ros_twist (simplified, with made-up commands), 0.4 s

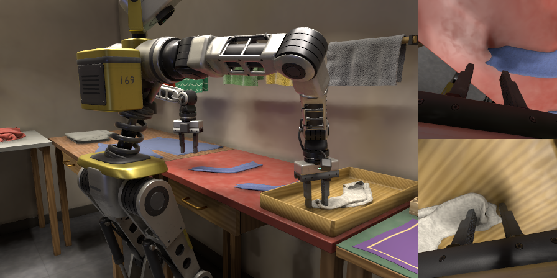R 275 -464 779, 5 -3 -100, -81 58 -6, 39. L 333 109 842, 0 0 -100, 38 -92 0, 45. Base. Camera -580 -852 1130, 72 67 -18, 68 -73 -2

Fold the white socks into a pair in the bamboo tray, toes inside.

right_twist: {linear: {x: 0.011, y: -0.007, z: 0.000}, angular: {x: 0.01, y: 0.00, z: 0.00}}
right_gripper: {position: 0.026}
left_twist: {linear: {x: 0.000, y: 0.000, z: 0.000}, angular: {x: 0.00, y: 0.00, z: 0.00}}
left_gripper: {position: 0.045}
cmd_vel: {linear: {x: 0.000, y: 0.000}, angular: {z: 0.000}}
